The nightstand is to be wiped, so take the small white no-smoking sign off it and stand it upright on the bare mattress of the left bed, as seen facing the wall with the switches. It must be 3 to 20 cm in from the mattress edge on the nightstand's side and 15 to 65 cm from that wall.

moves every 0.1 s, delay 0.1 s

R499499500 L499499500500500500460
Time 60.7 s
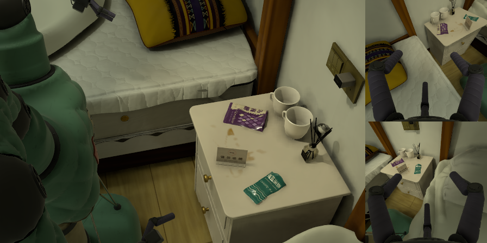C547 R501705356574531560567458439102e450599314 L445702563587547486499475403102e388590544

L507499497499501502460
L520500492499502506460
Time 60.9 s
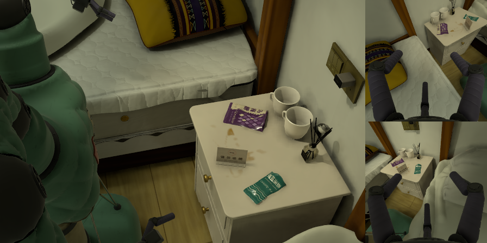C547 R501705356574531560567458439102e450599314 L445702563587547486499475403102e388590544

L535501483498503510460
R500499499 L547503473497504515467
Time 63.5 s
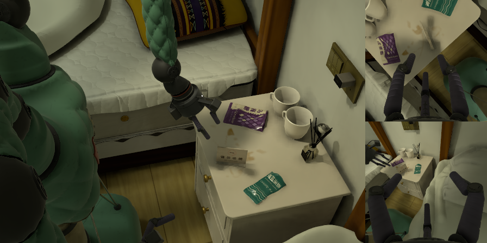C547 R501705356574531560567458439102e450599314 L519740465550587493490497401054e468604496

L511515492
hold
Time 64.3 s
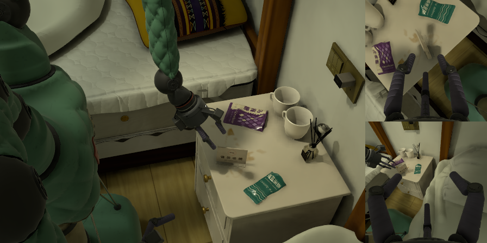C547 R501705356574531560567458439102e450599314 L523745462554584489487495401054e470613494

L499498501
L499497501
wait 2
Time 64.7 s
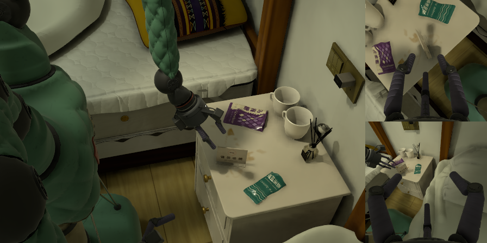C547 R501705356574531560567458439102e450599314 L523745462554584489487495401054e470613494

hold
L506507500
L512517499
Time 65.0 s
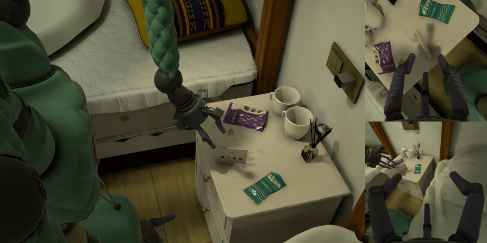C547 R501705356574531560567458439102e450599314 L523745462554584489487495401054e470612494

L518527498
L520530498
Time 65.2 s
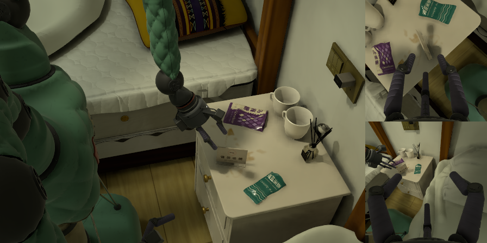C547 R501705356574531560567458439102e450599314 L524747462554584489487496401054e471615494

L519528498
L516524498
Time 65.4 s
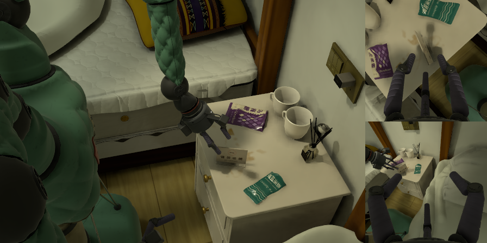C547 R501705356574531560567458439102e450599314 L528752461553584489487495401054e473620493

L512518498
L508513498
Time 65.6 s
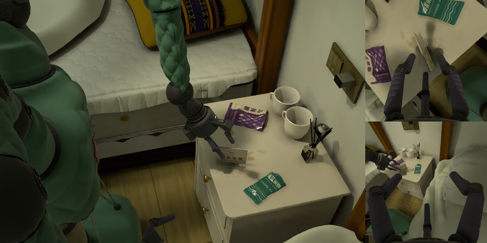C547 R501705356574531560567458439102e450599314 L531756461553584489487495401054e475625492

hold
hold
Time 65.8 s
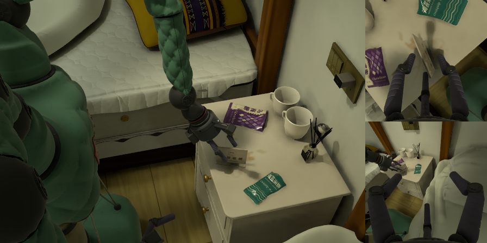C547 R501705356574531560567458439102e450599314 L532759461553584489487495401054e476628492

hold
hold
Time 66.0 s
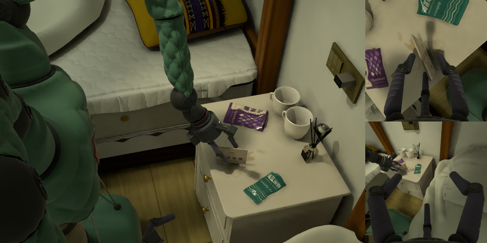C547 R501705356574531560567458439102e450599314 L533760460553584489487495401054e476628491

L499499501500500499460
L499499501500500499460
L499499501500500500460
